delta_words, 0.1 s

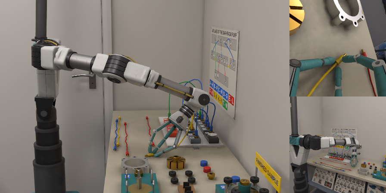R 37 568 1512, -63 75 -23, -64 -33 69, 19, tips 0 -14 198, 15 8 200, -13 9 199. Base. Camera 583, 0 21 98, 100 0 0

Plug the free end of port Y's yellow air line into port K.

R left 2 down 6 tipaway 0 open 4t500495502i501501500m498500501 B500500500
